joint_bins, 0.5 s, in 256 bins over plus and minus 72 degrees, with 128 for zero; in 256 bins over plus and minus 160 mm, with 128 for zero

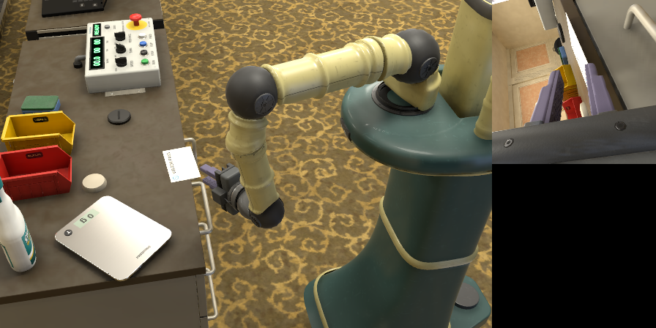R joints -17 80 4 112 76 -86 -80, 508 -61 23, 50 -85 -18, -10 15 -98, 26. Torso joints 795. Camera 604 983 975, -14 -74 -66, -98 18 0

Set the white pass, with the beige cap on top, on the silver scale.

127 140 122 112 132 121 126 60 128
